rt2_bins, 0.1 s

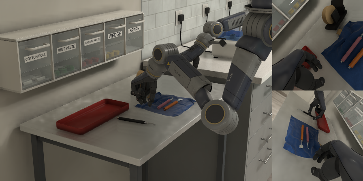R 446 -121 938, 11 7 -99, 50 86 12, 17, tips 15 31 124, 24 62 125, 6 63 125, -10 40 66, -21 39 60. L 494 174 915, 0 0 -100, -92 39 0, 22, tips 15 -28 124, 24 -65 126, 7 -65 125, -10 -40 66, -21 -39 60. Base. Camera -152 1496 1443, 44 -84 -31, -89 -46 -1

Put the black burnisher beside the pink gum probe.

0 128 128 128 128 128 128 211 128 128 128 128 128 128 128 128 128 128 128 128 128 128 128 129 133 127 128 127 111 197 128 128 128 128 128 128 128 128 128 128 128 128 128 128 128 128 128 128
